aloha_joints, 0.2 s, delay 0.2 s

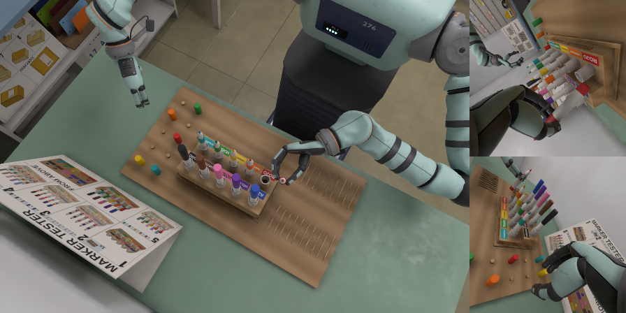R joints 45 89 -22 99 129 -77 -3, 514 -364 180, 0 0 -100, 69 72 0, 30, tips 13 18 105, 18 61 106, 4 61 105. L joints 57 49 -57 135 16 -72 11, 507 44 157, 96 9 -28, -10 99 -3, 14, tips 13 -27 105, 18 -53 105, 4 -53 105. Torso joints 187. Base. Camera 747 77 922, -28 -20 -94, -54 84 -2
[0.994, 0.852, -0.993, 2.349, 0.286, -1.249, 0.188, 0.17, 0.013, -0.027, 0.105, 0.018, -0.053, 0.105, 0.004, -0.053, 0.105, 0.789, 1.546, -0.384, 1.728, 2.257, -1.348, -0.060, 0.38, 0.013, 0.018, 0.105, 0.018, 0.061, 0.106, 0.004, 0.061, 0.105, 0.187, 0.000, 0.000, 0.000]

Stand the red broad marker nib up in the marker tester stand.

[0.973, 0.754, -1.098, 2.271, -0.081, -1.119, 0.110, 0.00, 0.013, -0.034, 0.103, 0.017, -0.050, 0.104, 0.004, -0.050, 0.104, 0.789, 1.546, -0.383, 1.729, 2.257, -1.347, -0.060, 0.38, 0.013, 0.019, 0.104, 0.017, 0.060, 0.106, 0.004, 0.061, 0.105, 0.187, 0.000, 0.000, 0.000]
